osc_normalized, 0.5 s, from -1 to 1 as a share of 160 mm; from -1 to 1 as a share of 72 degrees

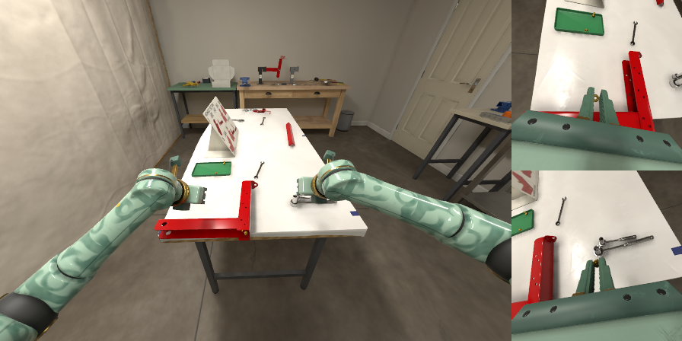R 608 -171 148, 67 5 -74, 1 -100 -6, 10. L 593 187 138, 68 -13 -73, -17 -99 2, 11. Base. Head 0 35. Camera 178 0 532, 82 0 -57, 0 -100 0

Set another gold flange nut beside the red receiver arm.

[-0.148, 0.641, -0.024, 0.233, 0.199, -0.682, 1.00, -0.273, 0.032, -0.141, -0.002, 0.062, 0.050, 1.00, 0.000, 0.000, 0.000, 0.000, 0.000]
